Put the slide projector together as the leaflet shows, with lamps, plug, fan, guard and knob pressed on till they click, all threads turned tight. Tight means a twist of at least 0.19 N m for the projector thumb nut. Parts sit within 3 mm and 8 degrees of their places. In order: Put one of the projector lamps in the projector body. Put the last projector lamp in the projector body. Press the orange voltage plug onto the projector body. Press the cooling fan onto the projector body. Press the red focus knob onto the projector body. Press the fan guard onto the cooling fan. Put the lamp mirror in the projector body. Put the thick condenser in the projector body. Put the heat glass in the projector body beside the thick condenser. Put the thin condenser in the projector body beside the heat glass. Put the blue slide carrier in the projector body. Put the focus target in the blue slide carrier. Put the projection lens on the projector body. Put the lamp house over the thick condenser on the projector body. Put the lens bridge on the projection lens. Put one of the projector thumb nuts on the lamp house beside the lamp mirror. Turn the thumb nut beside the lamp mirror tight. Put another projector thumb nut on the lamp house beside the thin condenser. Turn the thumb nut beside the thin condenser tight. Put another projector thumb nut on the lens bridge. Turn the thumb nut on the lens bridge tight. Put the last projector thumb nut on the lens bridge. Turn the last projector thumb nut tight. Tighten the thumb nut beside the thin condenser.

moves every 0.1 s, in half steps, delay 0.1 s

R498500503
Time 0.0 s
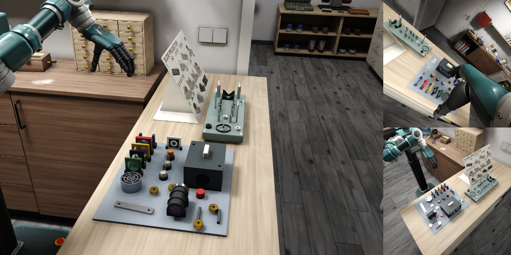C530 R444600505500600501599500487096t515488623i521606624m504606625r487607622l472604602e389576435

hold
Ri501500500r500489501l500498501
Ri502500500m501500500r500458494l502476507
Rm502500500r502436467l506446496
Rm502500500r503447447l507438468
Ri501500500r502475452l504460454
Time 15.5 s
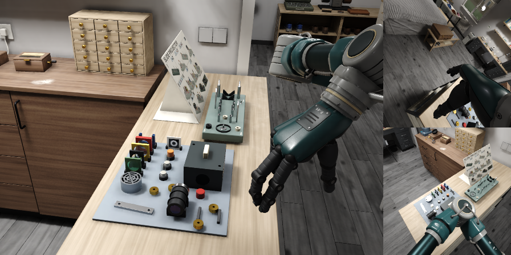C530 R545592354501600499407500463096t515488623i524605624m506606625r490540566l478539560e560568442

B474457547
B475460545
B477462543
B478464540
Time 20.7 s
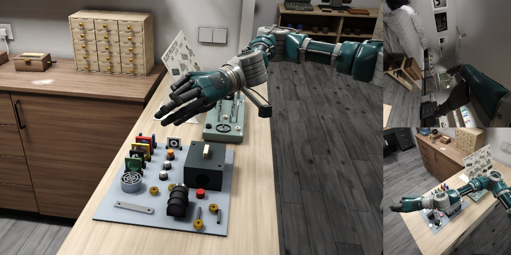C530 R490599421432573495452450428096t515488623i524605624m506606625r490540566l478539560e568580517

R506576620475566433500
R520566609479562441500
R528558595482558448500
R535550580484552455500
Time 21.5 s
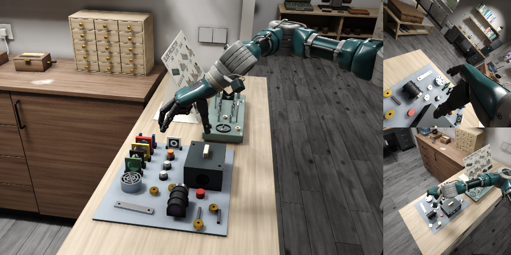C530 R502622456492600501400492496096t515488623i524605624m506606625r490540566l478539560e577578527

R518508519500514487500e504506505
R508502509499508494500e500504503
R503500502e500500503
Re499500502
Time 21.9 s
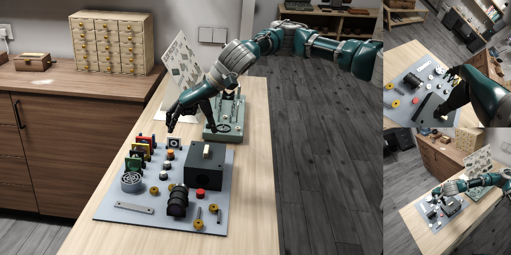C530 R505624460500600500400500505096t515488623i524605624m506606625r490540566l478539560e577579528

hold
hold
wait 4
R506498499
R508496499
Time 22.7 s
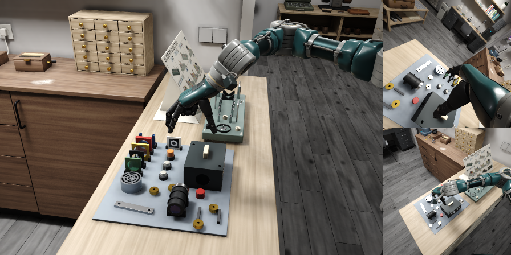C530 R505624460500600500400500505096t515488623i524605624m506606625r490540566l478539560e577579528

hold
hold
hold
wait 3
B502497498
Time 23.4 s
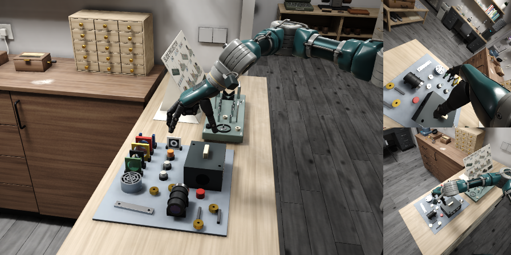C530 R505624460500600500400500505096t515488623i524605624m506606625r490540566l478539560e577579528

B506489492
B512479485
B516470478
B519465475
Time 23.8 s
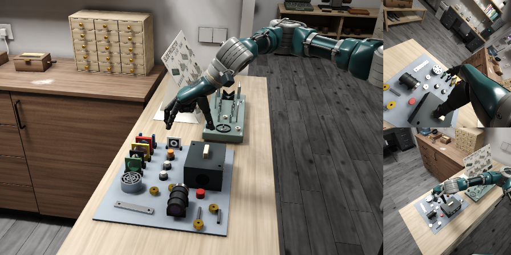C530 R498624469500600500400500509096t515488623i524605624m506606625r490540566l478539560e573579534

B518465475
B515470479
B510480486
hold
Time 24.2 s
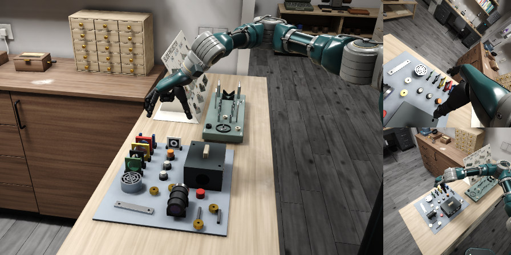C530 R485625486500600500401500515096t515488623i524605624m506606625r490540566l478539560e565579546

hold
hold
hold
hold
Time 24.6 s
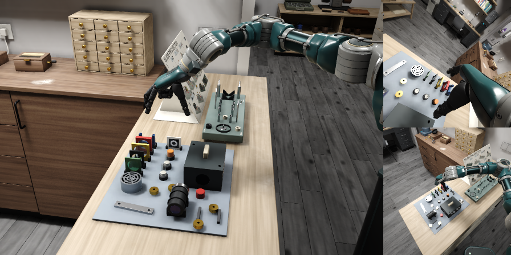C530 R487624485500600500401500515096t515488623i524605624m506606625r490540566l478539560e565579545

hold
hold
hold
hold
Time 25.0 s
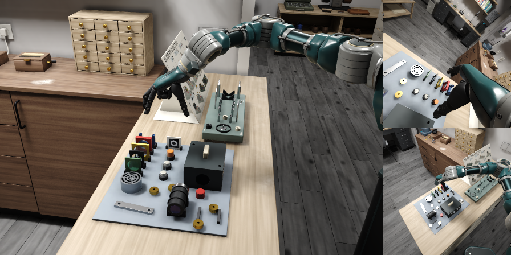C530 R486624486500600500401500515096t515488623i524605624m506606625r490540566l478539560e565579545

hold
hold
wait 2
R503506500
R503518502
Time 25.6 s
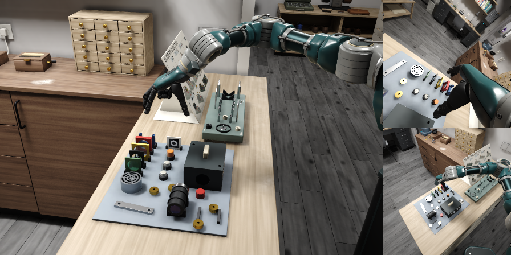C530 R486625486500600500401500515096t515488623i524605624m506606625r490540566l478539560e565579546

R502548504
R502578504t500503501i500494501m500497500
R502594504t500508501i500489501m500492500
R503592502t500512501i500486501m500488500
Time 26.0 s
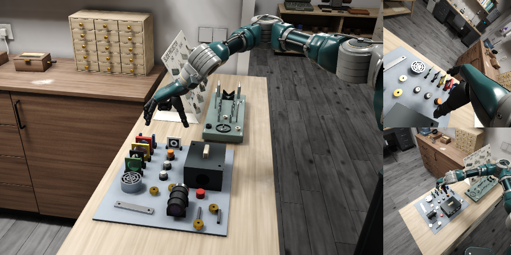C530 R486642487500600500401500515091t515493624i524597626m506601625r490540566l478539560e565580545

R503578502t500512501i500488500m500488500
R504560501t500512500i500489500m500488500
R504540501t500512500i500489500m500488500
R503524500t500511500i500488500m500488500
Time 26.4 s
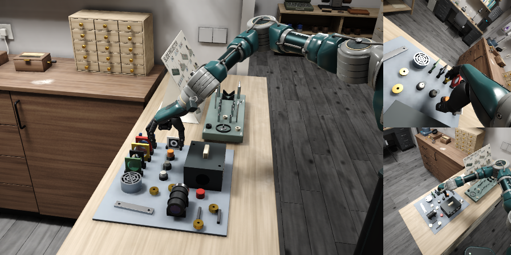C530 R486654487500600500401500515061t515508625i524583626m506586625r490540566l478539560e563581544

R503510500t500512500i500489500m500488500
R503504500t500510500i500488500m500488500
Rt500510500i500495500m500488500
Rt500509500i500495500m500495500
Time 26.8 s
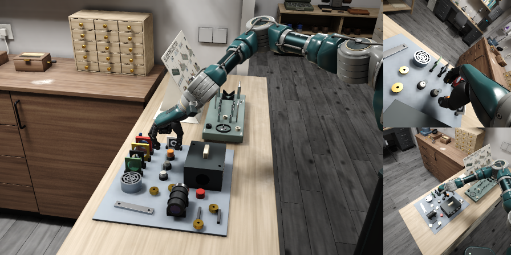C530 R486655487500600500401500515038t515519625i524571626m506573625r490540566l478539560e563581544

Rt500503500m500495500
Rt500504500
Rt500507498i500495499m500495499r500500499l501500499
Rt500503499i500498499m500499499r501500500l501500500
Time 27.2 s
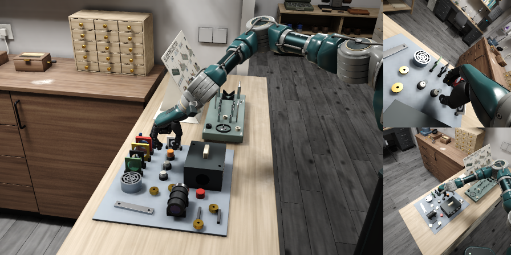C530 R486655487500600500401500515028t515525624i524568625m506568625r490540566l479539560e563581544

Ri500501500m500501500
Rt500498501i500502501
Rt500498501r499500500
Rr499500500
hold
R503500500
R503514500
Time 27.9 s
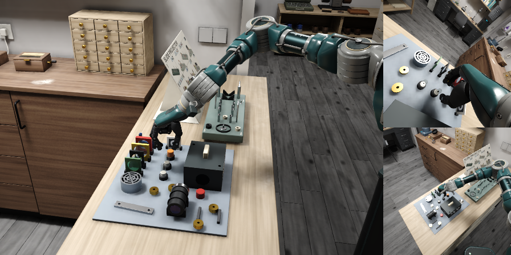C530 R486655487500600500401500515029t515525625i524568626m506569625r490540566l479539560e563581544

R502530497
R502538497
R501540498
R503540500
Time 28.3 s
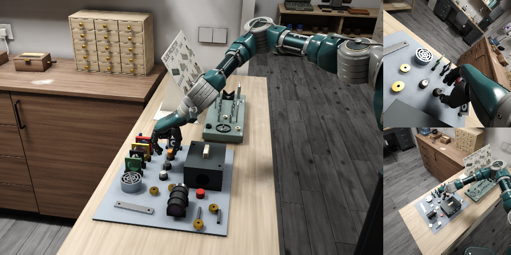C530 R486662487500600500401500515029t515525625i524568626m506569625r490540566l479539560e561582542

R504536498
R503526500
R503516500500502500500
R503508500
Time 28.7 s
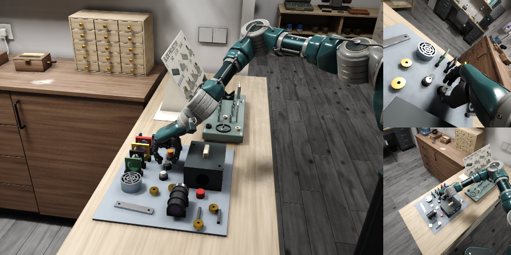C530 R486669487500600500401500516029t515525625i524568626m506569625r490540566l479539560e559584540

hold
hold
Rt500504500i500495500m500497500
Rt500506500i500493500m500495500
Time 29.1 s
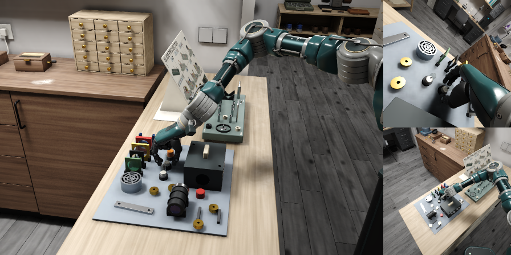C530 R486670487500600500401500516028t515525625i524567626m506568625r490540566l479539560e559584540

Ri500493499
Rt500505500i500493499m500495500
Rt500505500i500494500m500495500
Rt500505500m500495500
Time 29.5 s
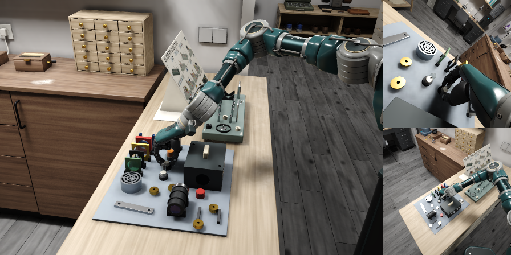C530 R486669487500600500401500516013t515532625i524558626m506561625r490540566l479539560e559584540

Rt500503500i500495500m500495500
Rt500504499i499498499m500499499
Rt501510497i499496498m500497498r500501498l500500498
Rt501515494i498495497m500495496r500500497l500500497
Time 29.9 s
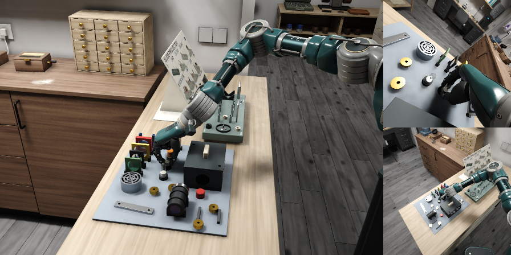C530 R486669487500600500401500516010t515534625i524557625m506561625r490540565l479539559e559584540

Rt501515495i499493497m500493497
Ri499492497m500492497r500500497l501500497
Rr500500497
Ri498493498l501501498
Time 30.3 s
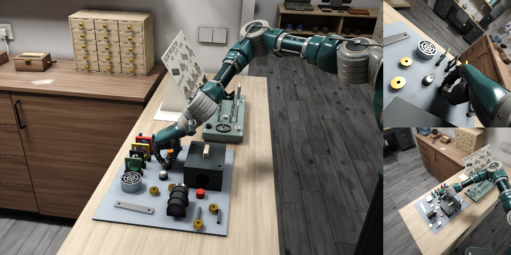C530 R486670487500600500401500516009t515534624i524556625m506561625r490540562l479539556e559584540

Rr500500497l500500498
R503496500
R504482501r500501497l500500498
R504466501
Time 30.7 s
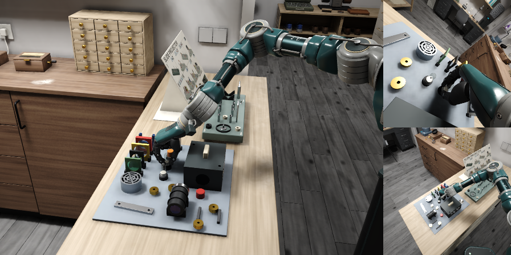C530 R486668487500600500401500516009t515534624i524556625m506561625r490540559l479539554e559584541

R504446501
R507430500500496500500r500501498l500501498
R523420510500484500500
R539420522500470500500
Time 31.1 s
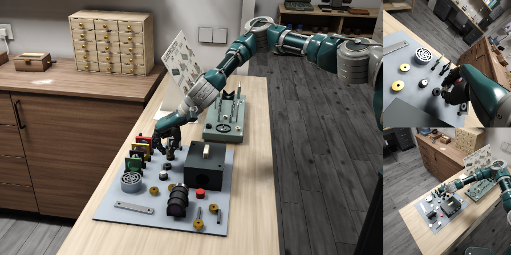C530 R488655488500600500401500511009t515534624i523556625m506561625r490541557l478541552e565580545

R554440531499460502500r499501499l500501499e581474552
R563466536500452500500
R565480537500450500500
R565484537500448500500
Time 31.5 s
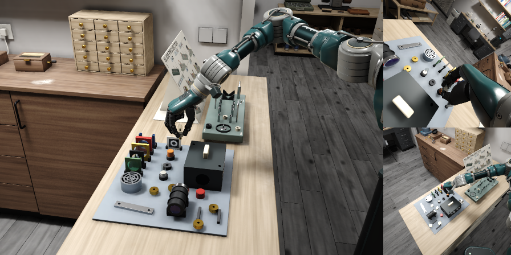C530 R500646495500600500402500478009t515534624i523556625m506561625r490542556l478541551e582574555

R565482540500448500500
R566482543500450500500
R562484547500452500500e576482516
R560488551500452500500e570508513
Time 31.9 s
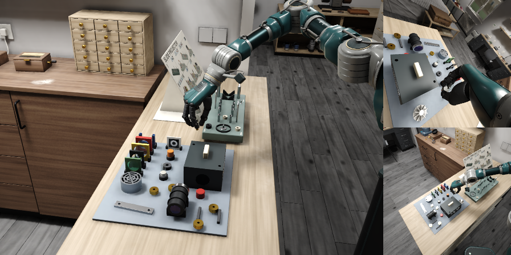C530 R513642505500600500417500444009t515534624i523556625m506561625r490542556l478542551e599567559

R559492558500450500500e570532513
R560494566500448500500
R559500578500448500500
R554506587500450500500
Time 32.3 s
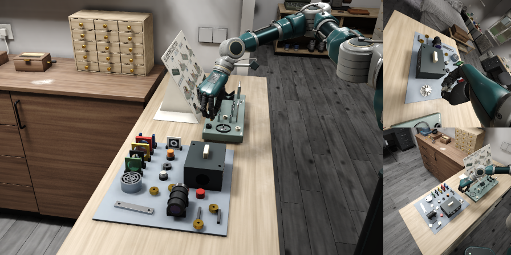C530 R527641521499600500447499415009t515534624i523556625m506561625r490542556l478542551e614574561

R545512595501458498500
R536518601501464498500
R529524603501468498500
R524526604502472497500
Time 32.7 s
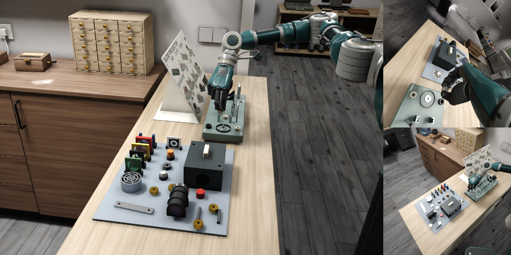C530 R535645543499600499470499404009t515534624i523556625m506561625r490542556l478542551e619581561

R520526599502476497500
R519530587502480497500
R513536563501486498500
R509540537503490500500
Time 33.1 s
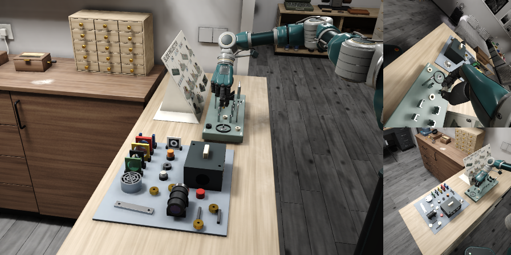C530 R538652559499600498483498401009t515534624i523556625m506561625r490542556l478542551e614584561

R503534515
R500524503
R500512497501500498500
R501504498
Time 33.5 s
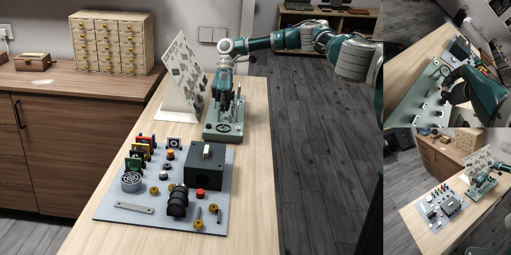C530 R539657561500600500484499401009t515534624i523556625m506561625r490542556l478542551e612586561

hold
hold
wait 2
Rt503514496i499494498m499491496r500501500
R496500495
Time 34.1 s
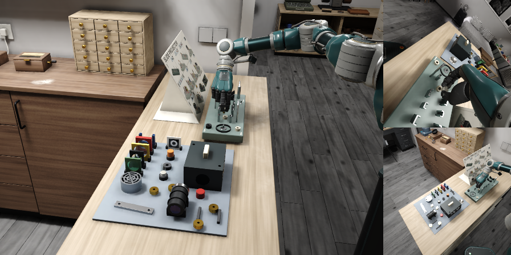C530 R539657561500600500484500401009t515534624i524556625m506560625r490542556l478542551e612586561

hold
hold
R501498496
Rt500514496m500493497
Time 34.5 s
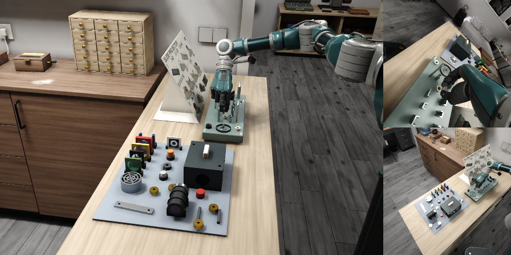C530 R538657560500600500484500401009t516534624i524556625m505560625r490543556l478542551e612586561

hold
hold
hold
hold
R506504492
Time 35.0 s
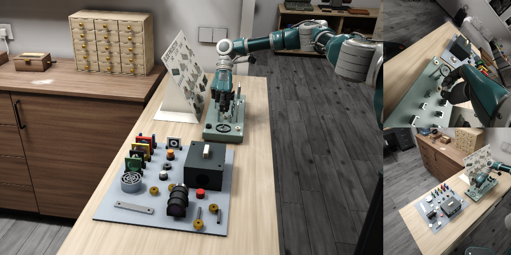C530 R538657560500600500484500401009t516535625i524556625m505560625r490543556l478542551e612586561

R510508490
R509512492
R504514495
R501514496
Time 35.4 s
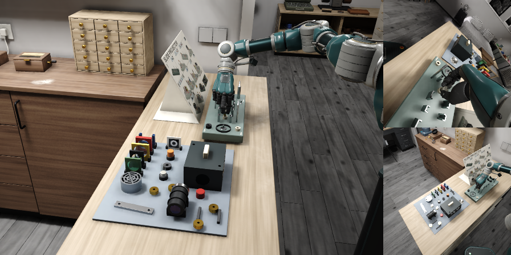C530 R540660559500600500484500401009t516535625i524556625m505560625r490543556l478542551e613587561

R500510497
Rt499514495
R500502497
R500500497
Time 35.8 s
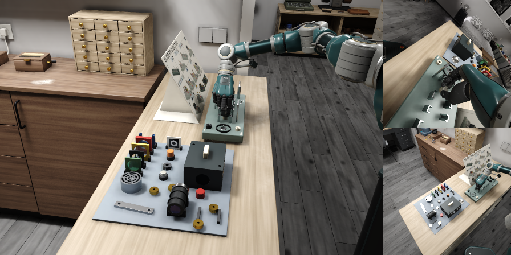C530 R540661559500600500484500401008t515535624i524556625m505560625r490543556l478542551e613588561

hold
hold
Rt501520492i498490496m500489495
Rt502526489i497487495m500486493
